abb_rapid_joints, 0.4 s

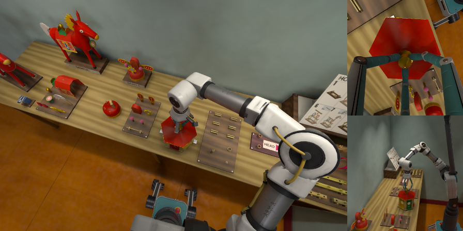R joints 147 14 -125 94 -47 71 122, 521 48 188, 0 0 -100, -47 88 0, 21, tips 0 -17 199, 15 8 199, -15 9 199. Torso joints 176. Base. Camera 246 9 936, 40 10 -91, 23 -97 0
MoveAbsJ [147.1,13.7,-124.7,94.2,-47.1,70.8,121.6], vmax, fine, tool0;
g_MoveTo 21.3;
Set_thumb [0.0,-17.1,199.0];
Set_index [14.6,8.2,199.2];
Set_middle [-14.7,8.8,199.0];
Set_torso [175.9];
Set_base [0.0,0.0,0.0];

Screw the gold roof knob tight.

MoveAbsJ [150.9,11.5,-130.2,94.8,-41.8,67.2,154.7], vmax, fine, tool0;
g_MoveTo 6.8;
Set_thumb [0.0,-6.2,196.1];
Set_index [0.7,0.2,194.2];
Set_middle [-3.3,0.4,194.9];
